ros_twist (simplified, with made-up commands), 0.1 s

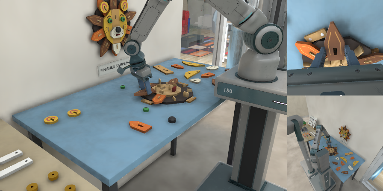R 270 -416 866, -28 9 -96, -32 -95 0, 45. Base. Camera 1118 275 1302, -71 -59 -39, -64 77 -1

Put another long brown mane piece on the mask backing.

twist: {linear: {x: 0.000, y: 0.001, z: -0.023}, angular: {x: 0.00, y: 0.00, z: 0.00}}
gripper: {position: 0.035}
cmd_vel: {linear: {x: 0.000, y: 0.000}, angular: {z: 0.00}}
